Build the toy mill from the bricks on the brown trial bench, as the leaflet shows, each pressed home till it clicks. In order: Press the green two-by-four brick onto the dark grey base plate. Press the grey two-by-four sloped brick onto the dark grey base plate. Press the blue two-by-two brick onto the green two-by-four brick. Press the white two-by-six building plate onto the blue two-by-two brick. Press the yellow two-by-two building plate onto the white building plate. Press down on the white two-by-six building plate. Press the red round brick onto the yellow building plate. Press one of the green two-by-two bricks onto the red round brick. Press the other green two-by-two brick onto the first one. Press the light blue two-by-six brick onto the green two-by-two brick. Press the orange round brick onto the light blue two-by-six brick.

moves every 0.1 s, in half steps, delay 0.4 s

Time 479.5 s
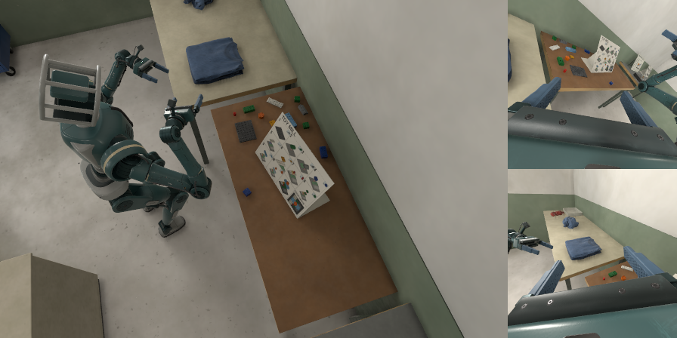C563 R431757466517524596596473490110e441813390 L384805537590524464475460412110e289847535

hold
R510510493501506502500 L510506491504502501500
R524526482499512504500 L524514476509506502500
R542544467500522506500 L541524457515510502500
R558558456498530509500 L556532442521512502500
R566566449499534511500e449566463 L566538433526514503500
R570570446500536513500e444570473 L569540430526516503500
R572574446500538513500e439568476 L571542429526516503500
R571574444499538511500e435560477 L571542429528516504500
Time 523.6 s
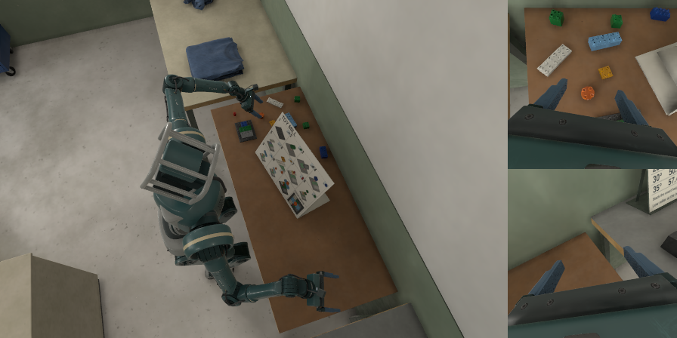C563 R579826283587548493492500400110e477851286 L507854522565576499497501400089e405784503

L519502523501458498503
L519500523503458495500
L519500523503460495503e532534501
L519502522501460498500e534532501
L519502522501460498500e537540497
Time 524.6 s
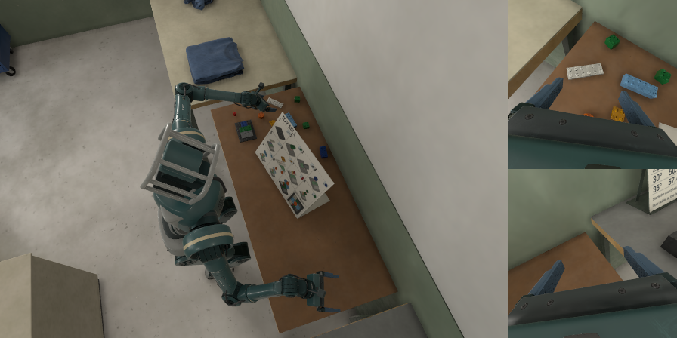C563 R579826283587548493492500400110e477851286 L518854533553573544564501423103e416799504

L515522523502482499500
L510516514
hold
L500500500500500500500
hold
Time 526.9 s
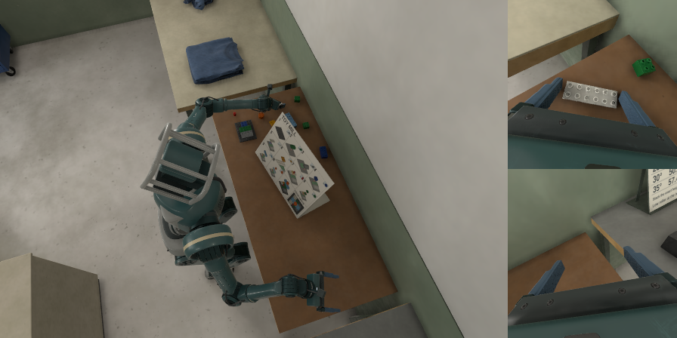C563 R579826283587548493492500400110e477851286 L527869548535570562587500451100e436817497

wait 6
L499476498500502500500
L497454497500506500500
L489450493500518500500
L483464484500532500500
L480476481500538500500
L479484479500540500500
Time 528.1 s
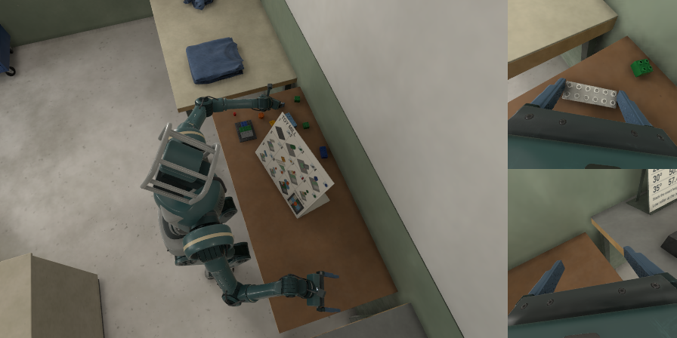C563 R579826283587548493492500400110e477851286 L527866548535570562587500450095e436816498

L481490477500540500500
L479494477500540500500
L479494477498540499500
L477494478498540501500
L477492478498540501500
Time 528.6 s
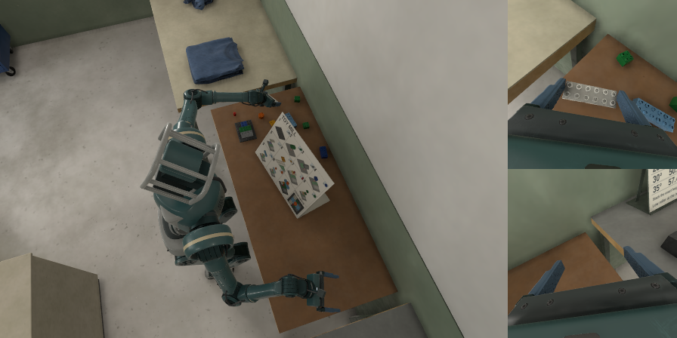C563 R579826283587548493492500400110e477851286 L523859544551570549569501427095e423807502

L477494478500540500500
L477494478500540500500
L476496476500542500500
L476494476500542500500
L476494476499540498500
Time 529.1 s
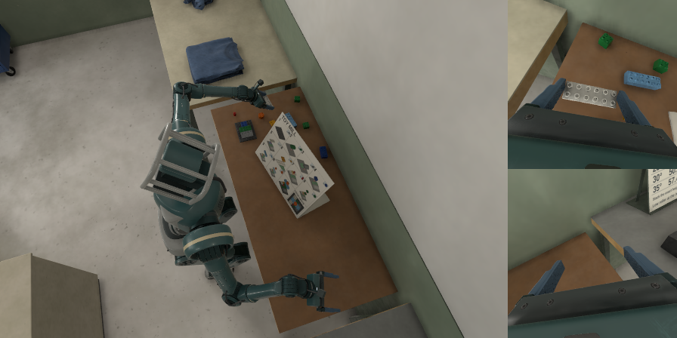C563 R579826283587548493492500400110e477851286 L517857538565571528539500408095e413796504

L474494474498540501500
L474496474500542500500
L474496474499542498500
L476496474499542498500
L474496476499540498500
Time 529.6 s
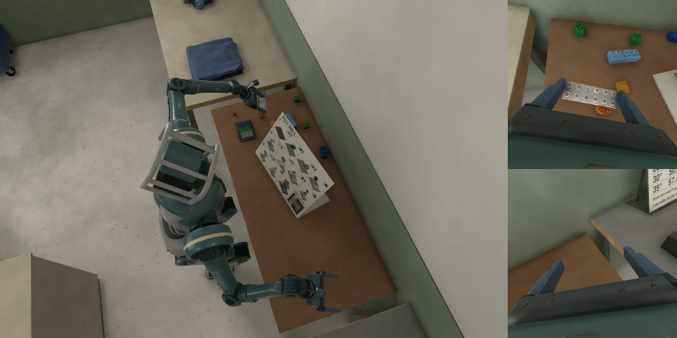C563 R579826283587548493492500400110e477851286 L511855532571571503504500400095e407789504

L472498477500540500500
L470500477500540500500
L470500477500542500500
L470502477500540500500
L470502477500540500500
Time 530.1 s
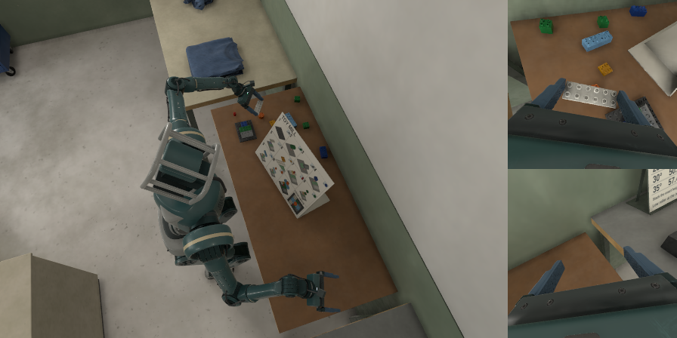C563 R579826283587548493492500400110e477851286 L504855526567570478469500405095e406787504

L470502477500540500500
L468502478500540500500
L469502480500540500500
L467504481500540500500
L469504480500540500500
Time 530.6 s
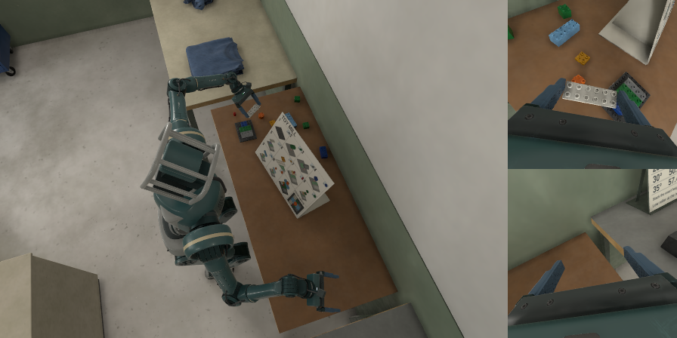C563 R579826283587548493492500400110e477851286 L496855520555571455437500422095e408790504

L467504481500540500500
L468506482500538500500
L470510482500536500500
L477518486500528500500
L485522492500520500500
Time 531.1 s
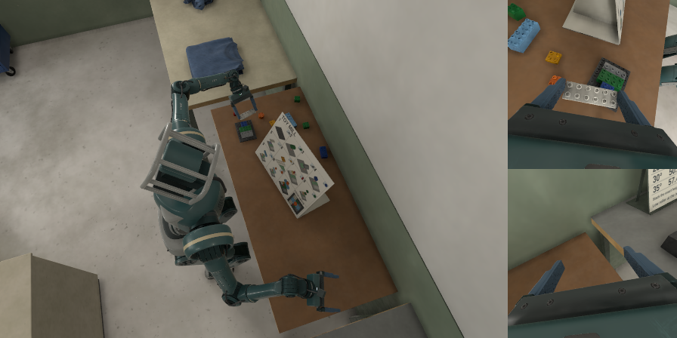C563 R579826283587548493492500400110e477851286 L488856514536571439414500450095e411795504

L493516496
hold
hold
L500500500
hold
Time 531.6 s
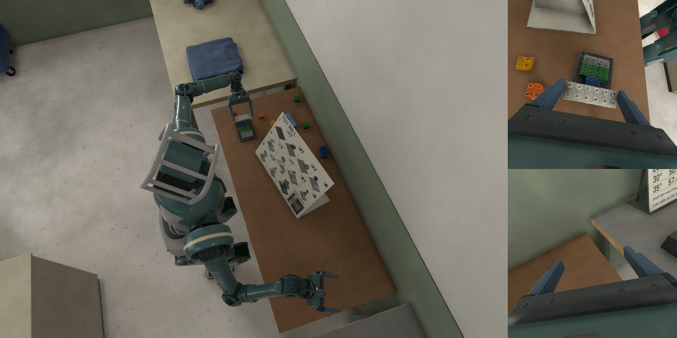C563 R579826283587548493492500400110e477851286 L482860511519571432404500473095e415799504

hold
L504504486
L507506473502500501500
L509508466
L508506471
L505504482
hold
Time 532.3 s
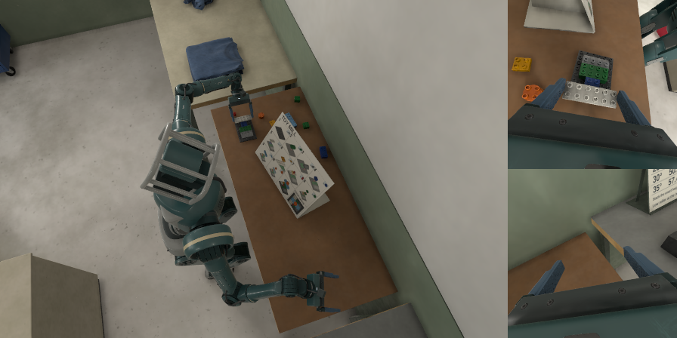C563 R579826283587548493492500400110e477851286 L482860509519571432404500473095e414799504

hold
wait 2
L500504500
L500508500
L500512500
L500512500
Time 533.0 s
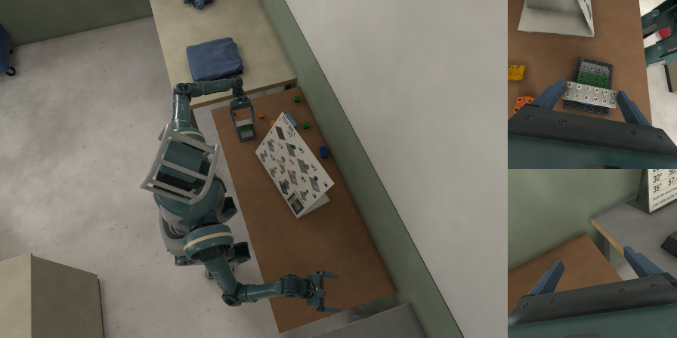C563 R579826283587548493492500400110e477851286 L483861504518571433404500473095e413798504

L500514500e504498501
L500518500
L500516500
L500520500
hold
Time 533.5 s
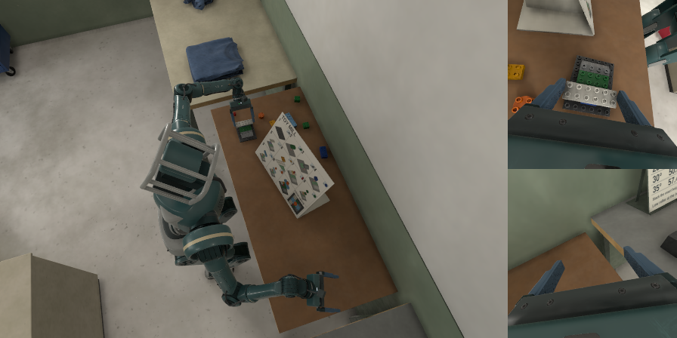C563 R579826283587548493492500400110e477851286 L483863504519571432404500473095e413799504

hold
L500512500
L500504500
hold
hold
hold
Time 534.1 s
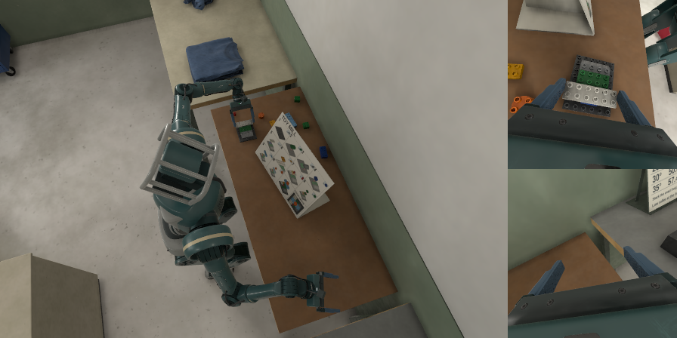C563 R579826283587548494492500400110e477851286 L483863504519571432404500473095e414799504

L500500500502500499510
hold
L500498500
hold
hold
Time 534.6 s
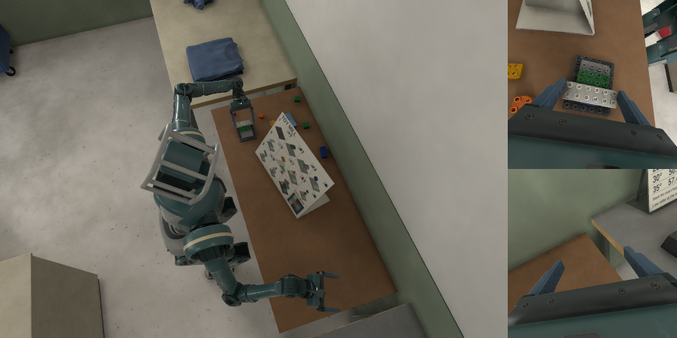C563 R579826283587548493492500400110e477851286 L484863504519571432404500473095e414798504

hold
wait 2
L500480500
L502460501500500500488
L524448512500496500500
L548452521500492500477
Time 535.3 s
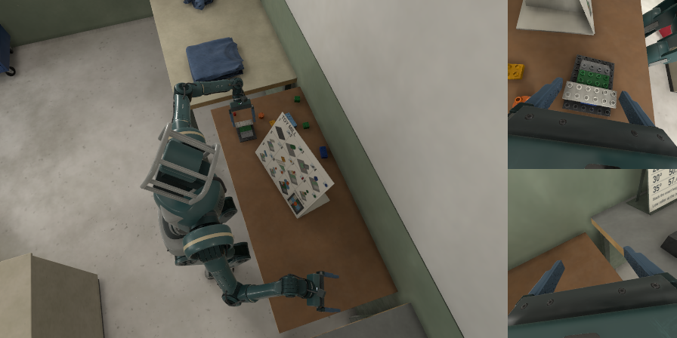C563 R579826283587548493492500400110e477851286 L484863504519572433404500473105e413798504

L574468532498488501500
L589486539498486501479
L598502542500484500500
L598512542499484498488
L592522537499484498500
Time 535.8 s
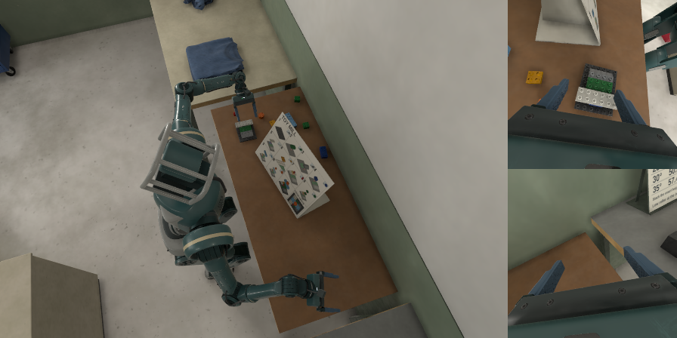C563 R579826283587548493492500400110e477851286 L490853507521572433405500470080e415797504

L583530528500486500497
L559532510502490499500
L534532494
L511522495
hold
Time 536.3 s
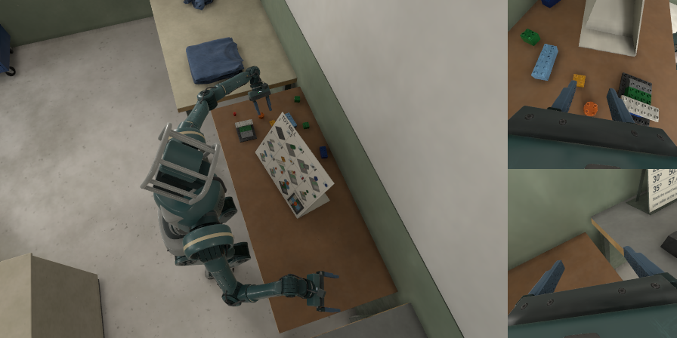C563 R579826283587548493492500400110e477851286 L514855517531570436410500457054e441806501

hold
hold
hold
L505514490
L511526480501498502500
L513536473
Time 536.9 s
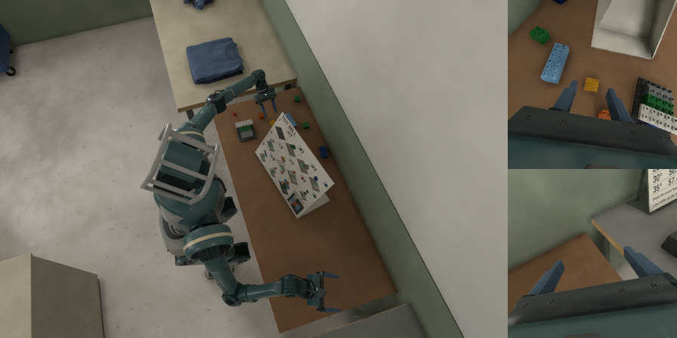C563 R579826283587548493492500400110e477851286 L520860517533571437411500454054e452808497

L513536473
L512534476
L511526480
L505516490
hold
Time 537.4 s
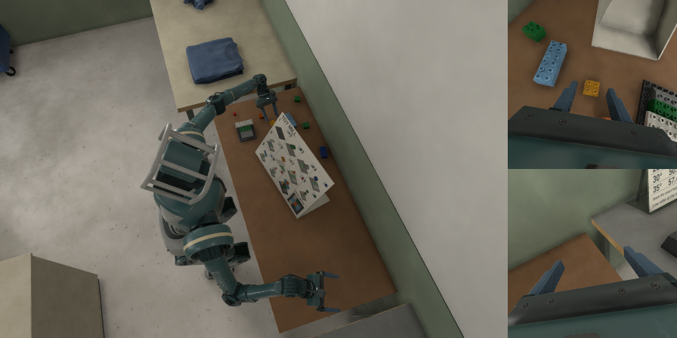C563 R579826283587548493492500400110e477851286 L522865513532571438411500454054e451810496

L500500500
L500500500500500500460
L500500500500500500460
L500500500500500500460
L500500500500500500460
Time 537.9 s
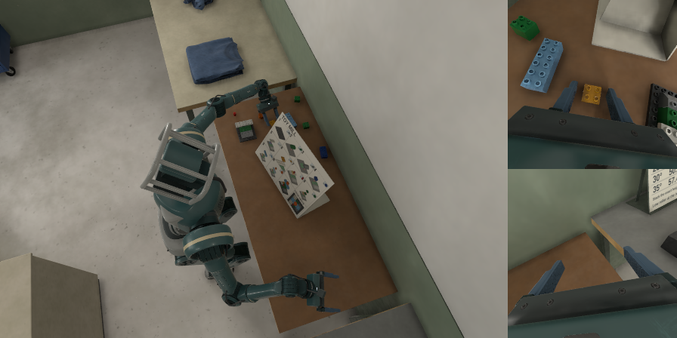C563 R579826283587548493492500400110e477851286 L524870510533571438411500454054e452813495

hold
hold
hold
hold
L498476501500498500500
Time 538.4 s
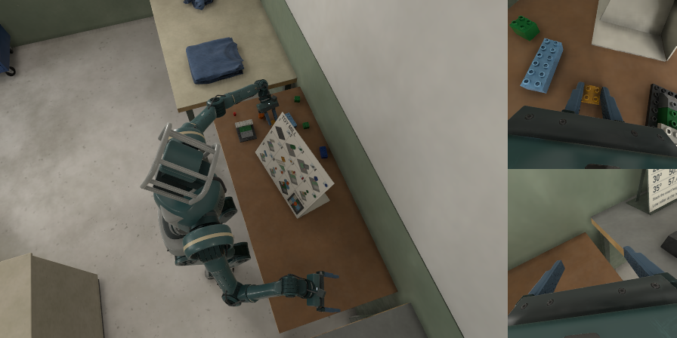C563 R579826283587548493492500400110e477851286 L524870509533571438411500454031e452813495

L496452499500492500500
L487448500500480500500
L479460498500468500500
L474474497500462500500
L474482495498460501500
L474488495498460501500
L472490498498460501500
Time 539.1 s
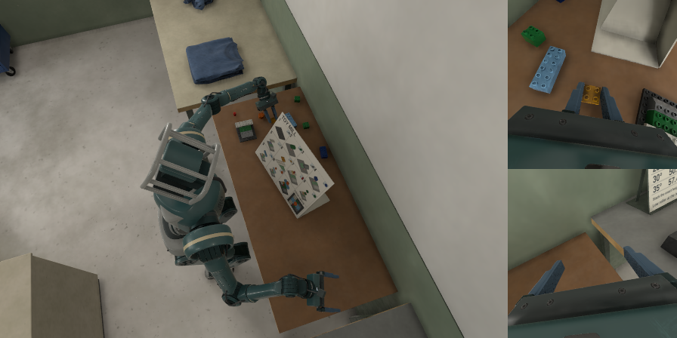C563 R579826283587548493492500400110e477851286 L523863510537571440415500448031e443811498

L472490498499460498500
L472490498500460500500
L470490498500460500500
L468490499498460501500
L465492500498460501500
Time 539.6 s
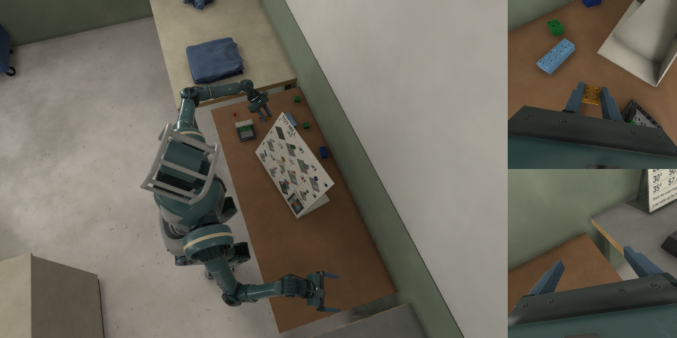C563 R579826283587548493492500400110e477851286 L516858509555571457438500421031e418803503

L463492501500460500500
L458494500500460500500
L452494500500460500500
L441496499500458500500
L431498493500460500500
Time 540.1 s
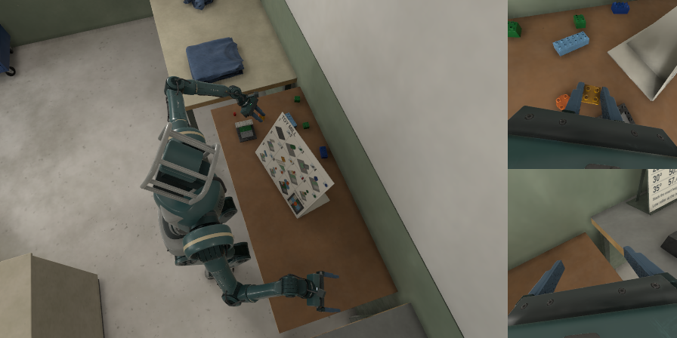C563 R579826283587548493492500400110e477851286 L508855509567571479471500404031e405785503

L417502487500462500500
L407508488500466500500e522426477
L424518491500474500500e513466488
L455526495500484500500
L481522499
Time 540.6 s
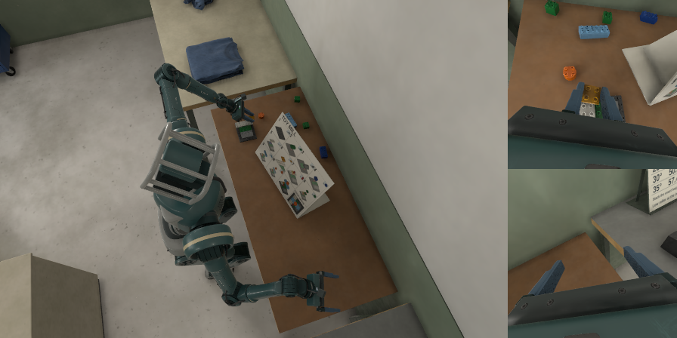C563 R579826283587548493492500400110e477851286 L494854508571571504506500400031e404760499

L494510500
hold
L500500500
hold
hold
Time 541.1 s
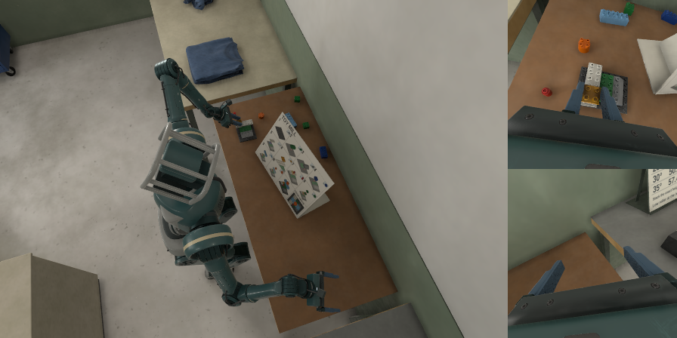C563 R579826283587548493492500400110e477851286 L478858505569571518526500403031e408752497

L516502504502500499500
L531504505
L535506506502500499500
L531506507502500499500
L520502504
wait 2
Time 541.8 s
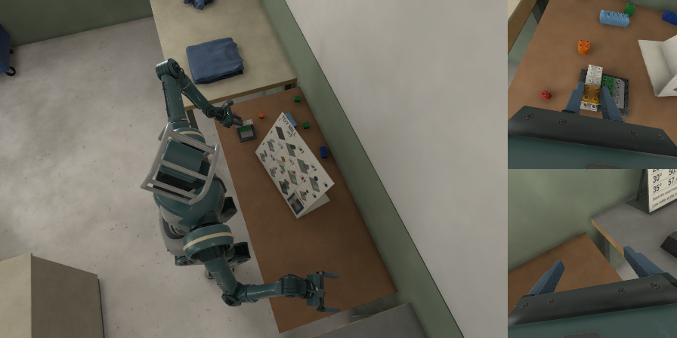C563 R579826283587548493492500400110e477851286 L481859506569570518526500403031e409753498

hold
hold
L500504500
L500508500
L500510500
L500510500
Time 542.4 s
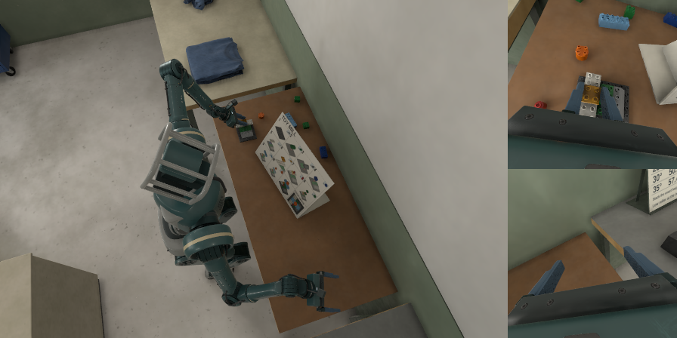C563 R579826283587548493492500400110e477851286 L485859507569570519526501403031e412755499

L498512501
L498516501
L498520501
L498520501
hold
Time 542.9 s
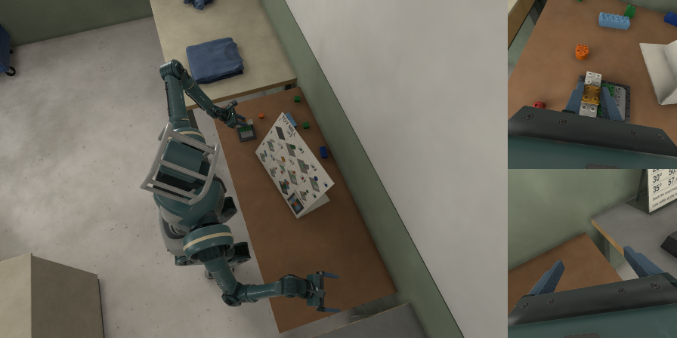C563 R579826283587548493492500400110e477851286 L485860507569569519526502403031e412756500

hold
L498512501
L498504501
L498502501
hold
hold
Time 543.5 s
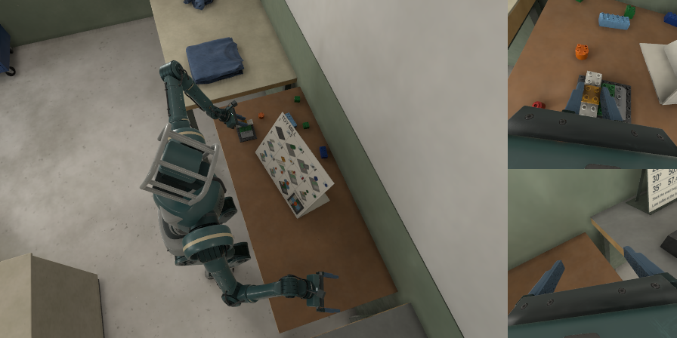C563 R579826283587548494492500400110e477851286 L486861507570569520526502403031e411758500

hold
L498500501501500502510
L498498501
L499498498
hold
hold
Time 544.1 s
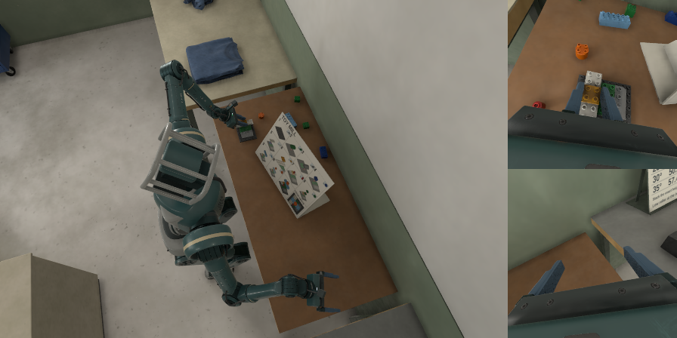C563 R579826283587548493492500400110e477851286 L486861507569569519525501403031e411757500

hold
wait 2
L501478502
L499458502
L493454506500508500500
L489466512498516501500e447488482
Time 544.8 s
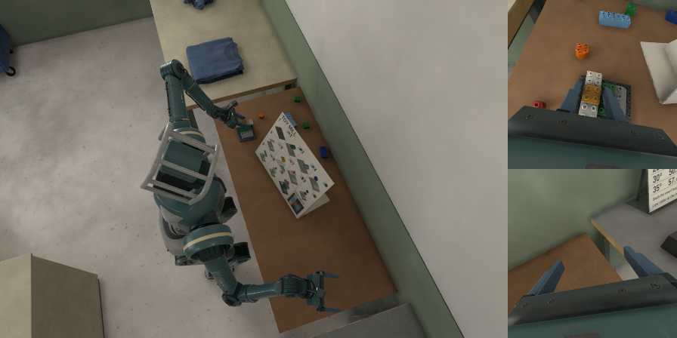C563 R579826283587548493492500400110e477851286 L485861507569570519525502403041e412756500

L485472519498518501500e427510484
L479480527501514502500e414528484
L479488527503510503500e416548483
L486496517501510502500e423562487
L499498502498514499500
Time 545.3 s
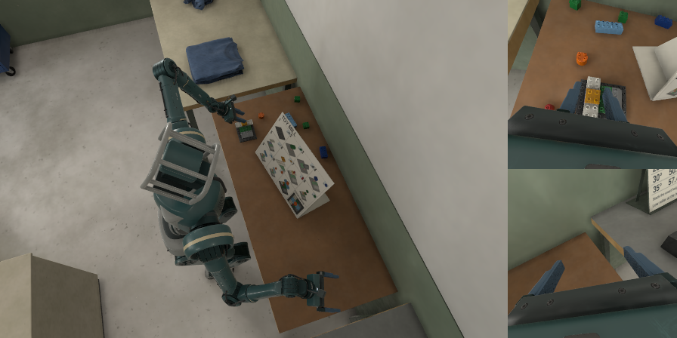C563 R579826283587548493492500400110e477851286 L484852509570570514518501402041e406750496

L500496500498518499500
L495494506500516500500
L489496512500514500500
L481498520499522502500
L472498531499532502500
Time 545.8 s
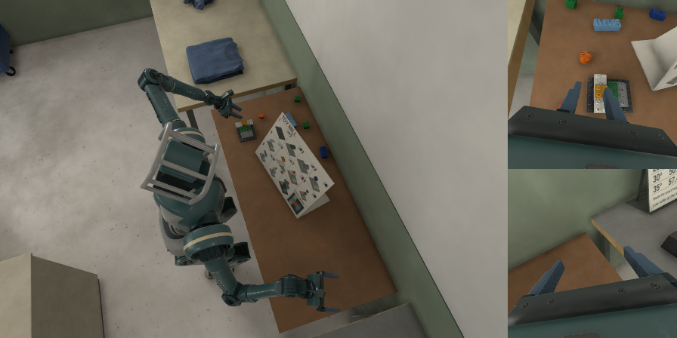C563 R579826283587548493492500400110e477851286 L480850513570572506508501400041e387762493

L465498535501536502500
L465500535501538502497
L463504536501538504500
L463506536501538504500
L466510533501536504500
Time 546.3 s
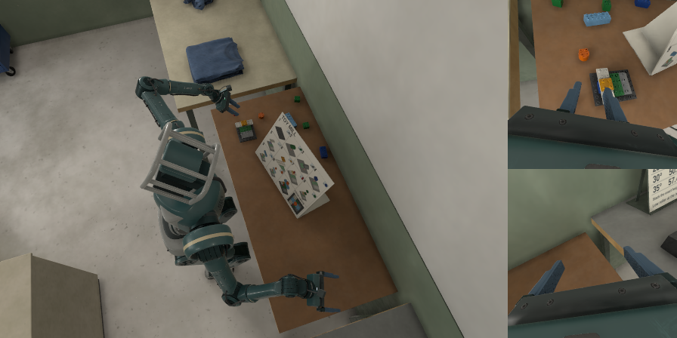C563 R579826283587548493492500400110e477851286 L475850518568573492487500401041e380773491

L471514529502532501500
L487524519502524501500
L500528506501516502500
L506522498
hold
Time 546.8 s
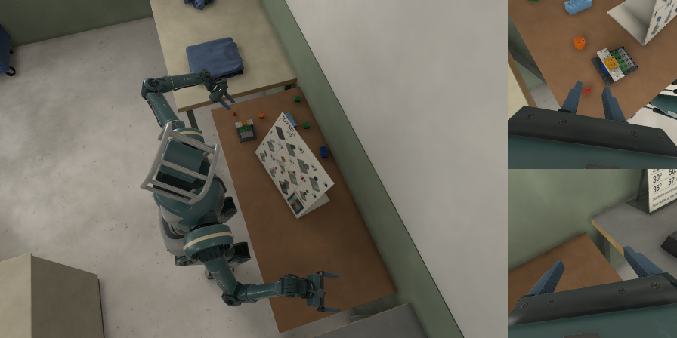C563 R579826283587548493492500400110e477851286 L465851527560575471456500410038e383779494

hold
hold
hold
L507514496
L514530492502500499500
L519540488502500501500
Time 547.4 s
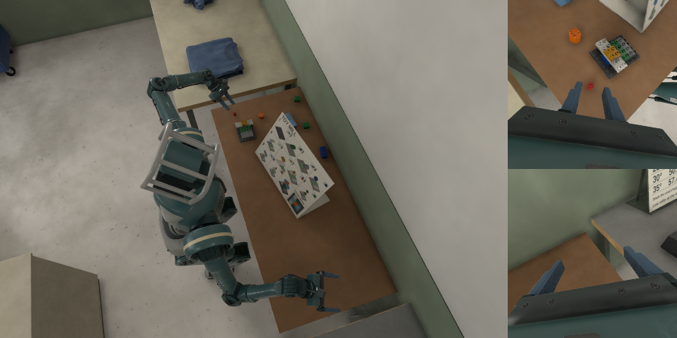C563 R579826283587548493492500400110e477851286 L465856528556575465448500415038e389781497

L521540487
L519536488
L516530491
L509516495
hold
L500500500
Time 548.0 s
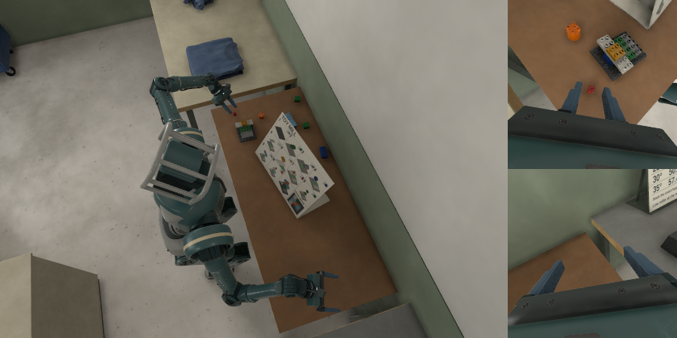C563 R579826283587548493492500400110e477851286 L468863526555576466448501415038e392782499

L500500500500500500462
hold
hold
hold
hold
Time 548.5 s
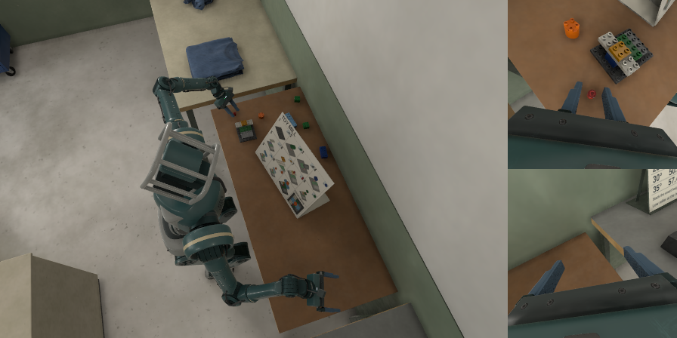C563 R579826283587548493492500400110e477851286 L471867525555576466448501415038e395783500

hold
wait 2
L500478500
L501458498500496500500
L503450489500484500500e452492479
L504456480500472500500e445484470
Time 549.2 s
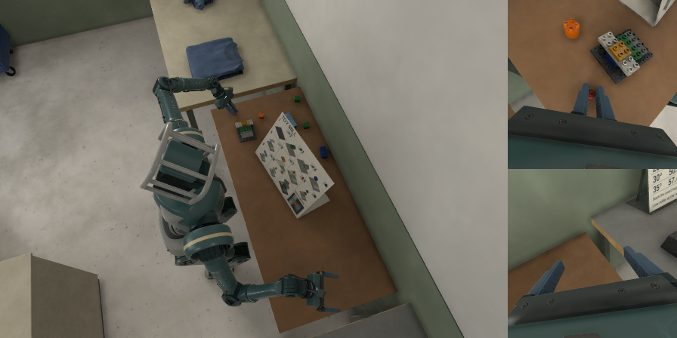C563 R579826283587548493492500400110e477851286 L471867525555576466447501415014e395783500

L505466476500466500500e450480471
L503476474498464501500
L505482476498462499500
L503486476498462501500
L504486472500464500500
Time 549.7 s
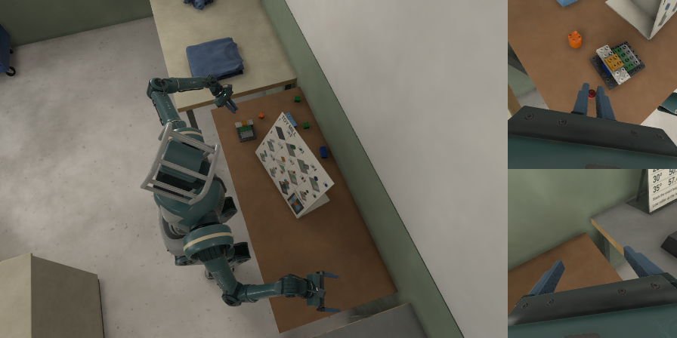C563 R579826283587548493492500400110e477851286 L471858523559576473457501410014e387781496

L504488470500464500500
L503490468500466500500
L501492468499468502500e522432498
L502492472498474501500
L500494479499482498500
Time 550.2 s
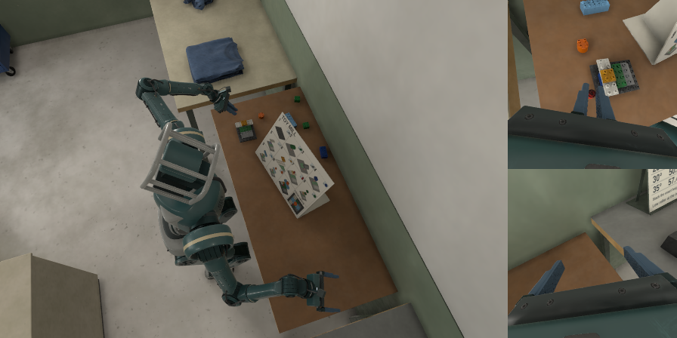C563 R579826283587548493492500400110e477852286 L472853516565576493488501401014e379773490

L501500481500488500500
L503504476498492501500
L505504474498494501500
L501504477498494501500e570458502
L501504481500494500500
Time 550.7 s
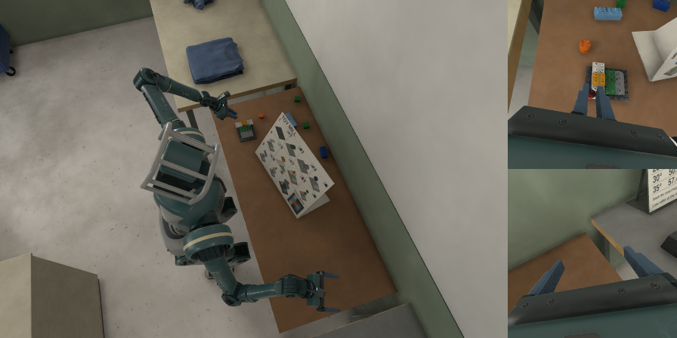C563 R579826283587548493492500400110e477851286 L473850509565576509513501401014e386756490

L501504481500492500500
L501502483500492500500
L501510481500492500500
L500522479500494500500
L499522484500496500500
